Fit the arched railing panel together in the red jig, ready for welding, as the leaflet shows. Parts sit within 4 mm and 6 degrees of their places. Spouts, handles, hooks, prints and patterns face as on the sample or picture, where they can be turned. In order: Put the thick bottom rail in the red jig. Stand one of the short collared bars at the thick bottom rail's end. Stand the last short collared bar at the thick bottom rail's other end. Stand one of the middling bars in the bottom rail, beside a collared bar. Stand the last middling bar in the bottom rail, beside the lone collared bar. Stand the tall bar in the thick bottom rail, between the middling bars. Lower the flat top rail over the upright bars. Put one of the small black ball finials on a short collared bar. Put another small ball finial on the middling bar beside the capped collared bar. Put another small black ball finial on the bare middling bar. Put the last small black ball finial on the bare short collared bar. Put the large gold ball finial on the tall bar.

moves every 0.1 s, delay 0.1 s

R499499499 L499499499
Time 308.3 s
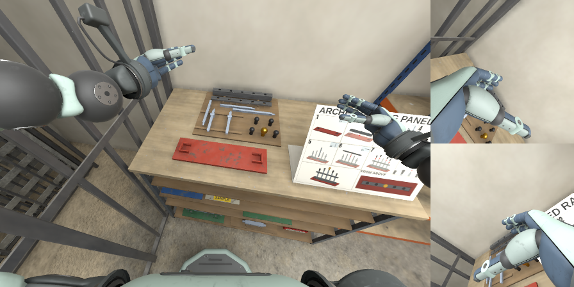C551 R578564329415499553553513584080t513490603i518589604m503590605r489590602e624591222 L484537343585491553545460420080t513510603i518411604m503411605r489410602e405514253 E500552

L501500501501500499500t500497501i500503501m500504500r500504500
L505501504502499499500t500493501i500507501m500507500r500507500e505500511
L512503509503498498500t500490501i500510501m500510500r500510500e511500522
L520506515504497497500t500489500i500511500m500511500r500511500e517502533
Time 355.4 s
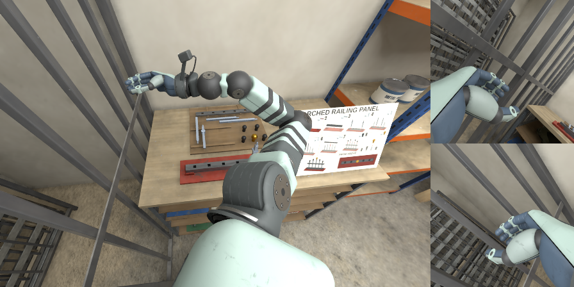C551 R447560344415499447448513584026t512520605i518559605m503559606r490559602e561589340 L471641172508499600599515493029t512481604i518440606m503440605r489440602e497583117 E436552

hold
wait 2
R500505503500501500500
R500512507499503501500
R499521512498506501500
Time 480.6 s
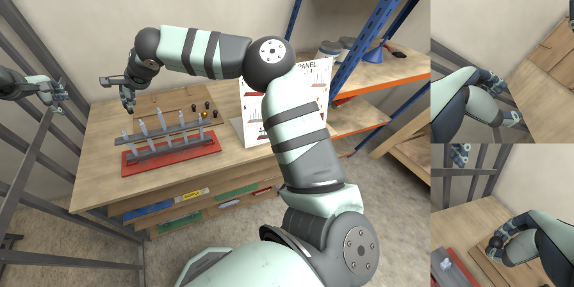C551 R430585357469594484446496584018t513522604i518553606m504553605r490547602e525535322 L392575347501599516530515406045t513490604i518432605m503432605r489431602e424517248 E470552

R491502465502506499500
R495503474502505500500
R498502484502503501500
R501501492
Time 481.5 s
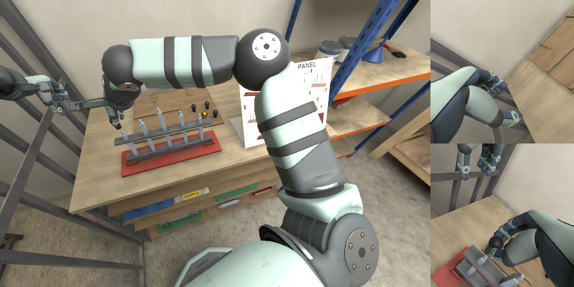C551 R426586343468594490453493588018t513522604i518553606m504553605r490547602e519531317 L392575347501599516530515406045t513490604i518432605m503432605r489431602e424518248 E470552

hold
hold
R501500499500501500500
hold
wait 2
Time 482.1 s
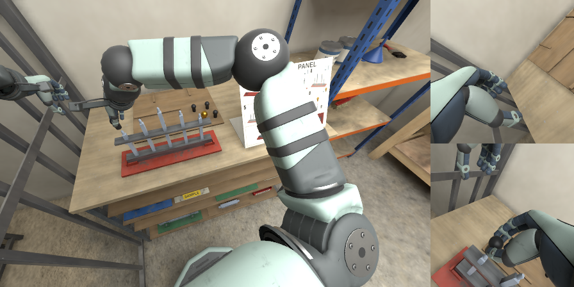C551 R426586343468594490454493588018t513522604i518553606m504553605r490547602e519531317 L392575347501599516530515406045t513490604i518432605m503432605r489431602e424518248 E470552

R502499499
R502500499
R502502500499500500500
R502504500499501500500
R502504499
R502504499499501500500
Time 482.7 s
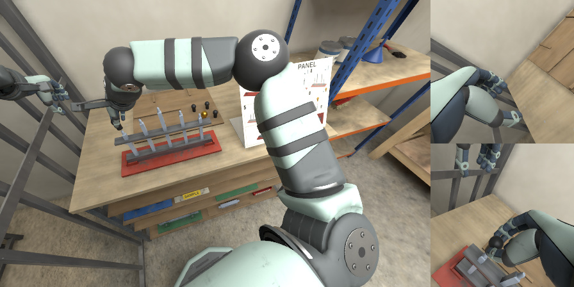C551 R426588343468594490454494589018t513522604i518553606m504553605r490547602e519531318 L392575347501599516530515406045t513490604i518432605m503432605r489431602e424518248 E470552

R502504499
R502504499
R501504499
R501504499
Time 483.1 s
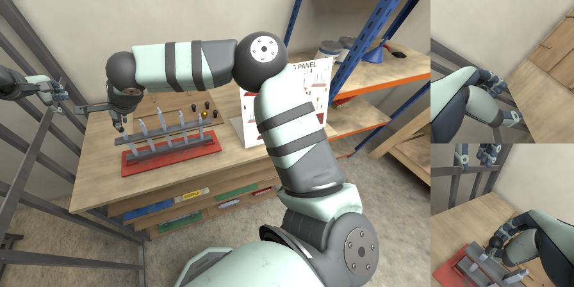C551 R426590343468594489455495589018t513522604i518553606m504553605r490547602e519532318 L392575347501599516530515406045t513490604i518432605m503432605r489431602e424518248 E470552

R501504499
R501504499
R501504499
R501504499
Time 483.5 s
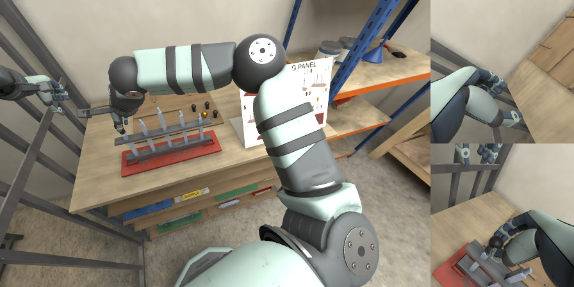C551 R426592343468594489455495589018t513522604i518553606m504553605r490547602e519533319 L392575347501599516530515406045t513490604i518432605m503432605r489431602e424517248 E470552

R501504499
R502503499
hold
R501501499
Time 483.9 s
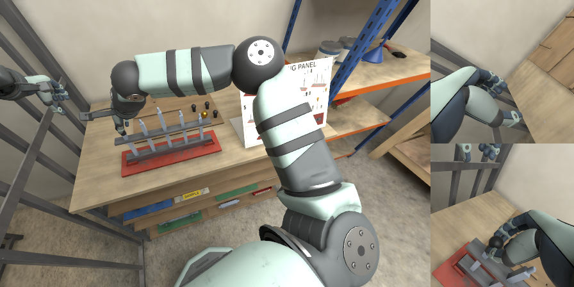C551 R426594343468594489455495589018t513522604i518553605m504553605r490547602e519534319 L392575347501599516530515406045t513490604i518432605m503432605r489431602e424517248 E470552

hold
hold
R501500499t502510498i499493498m500497499
Rt501503500i500498500m500499500
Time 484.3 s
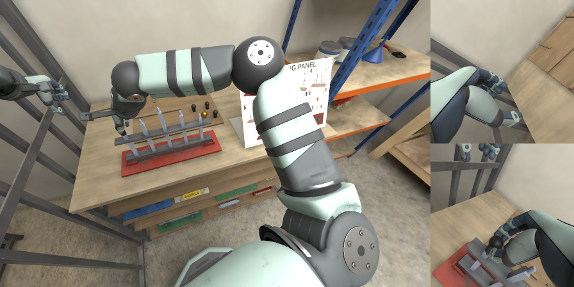C551 R426594343468594489455495589018t513522604i518553605m504553605r490547602e519534319 L392575347501599516530515406045t513490604i518432605m503432605r489431602e423518248 E470552

Rt500499500i500501500m500501500
Rr500501500
Ri500501500m500501500r500502500
R501499499t500499500i500501500m500501500
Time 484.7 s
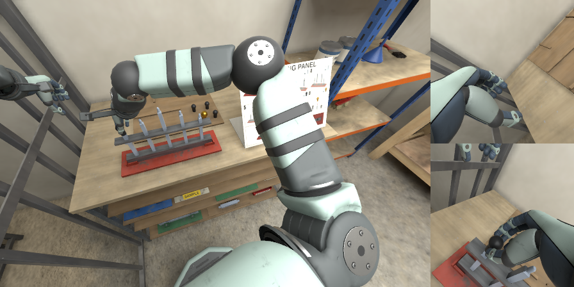C551 R426594343468594489455495589022t513520604i518555606m504554605r490547602e519534319 L392575347501599516530515406045t513490604i518432605m503432605r489431602e424518248 E470552

Rt500497500i500503500m500503500r500504500
Rt500493500i500508500m500508500r500509500
R502496499t500493500i500509500m500510500r500511500
R502493500t500496500r500513500
R502488500
